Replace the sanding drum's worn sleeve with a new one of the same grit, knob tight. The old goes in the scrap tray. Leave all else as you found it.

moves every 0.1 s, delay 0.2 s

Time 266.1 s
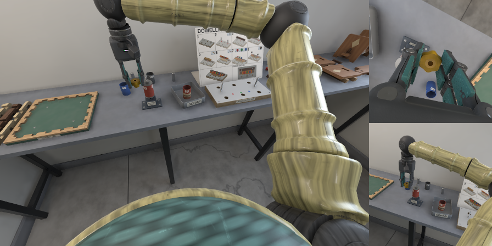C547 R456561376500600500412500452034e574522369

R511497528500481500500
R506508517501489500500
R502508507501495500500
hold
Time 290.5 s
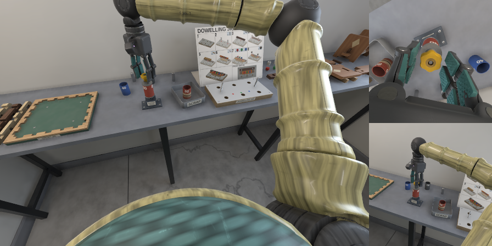C547 R461567388500600500403500524049e579523368

R500500499500449500500
R500501500500453500500
R500500500500462500500
R499499499500480500500
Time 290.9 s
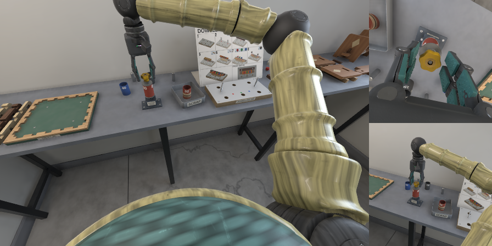C547 R461567388500600500414500450049e578529371

hold
hold
R500500500500500500482
hold
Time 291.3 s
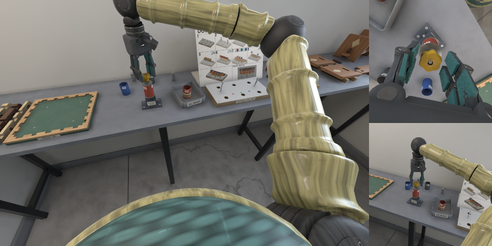C547 R461567388500600500429500429049e578530371

R500500500
hold
R500500500500507499500
R500500500500523499500
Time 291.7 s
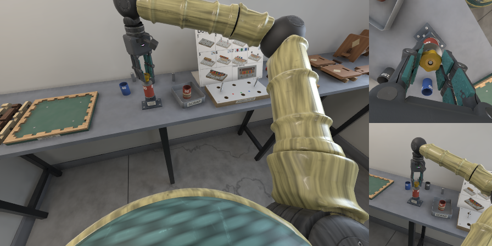C547 R461567388500600500430500429034e578530371

R500500500500538500500
R500500500501547500500e501489496
R500500500501551500500
R500500500500554500500
